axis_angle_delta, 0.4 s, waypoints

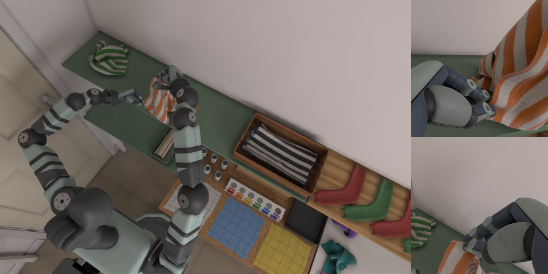R 575 143 752, -8 74 -66, 95 25 17, 0, tips 13 37 104, 18 41 105, 3 40 105, -10 38 102. L 552 251 517, 8 -86 -51, -100 -7 -3, 0, tips 12 -35 104, 18 -42 105, 3 -37 104, -11 -38 102. Base. Camera 166 -237 1431, 39 17 -91, 50 -86 6

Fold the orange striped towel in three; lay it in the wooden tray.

right position: -1.3 -4.1 0.7; rotation: -0.85 -0.50 -0.17 3.8; thumb: 0.4 3.0 -1.7; index: -0.3 -2.1 -1.1; middle: 0.1 -0.9 -0.6
left position: -0.6 -0.4 4.2; rotation: 0.95 -0.17 -0.27 11.2; thumb: 0.4 -3.0 -1.6; index: -0.4 2.0 -1.1; middle: 0.2 0.7 -0.4; ring: 0.0 -0.1 0.0
base: 0.0 0.0 0.0
